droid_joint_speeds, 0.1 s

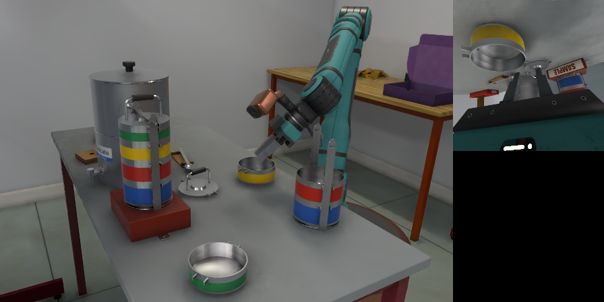R joints -27 -29 141 -47 57 87, 429 33 95, 54 -41 -73, 61 80 0, 30. Camera 1166 758 481, -61 -72 -34, -77 64 2

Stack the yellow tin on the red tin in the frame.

[0.00, 0.00, 0.00, 0.00, 0.00, 0.00, 0.73]
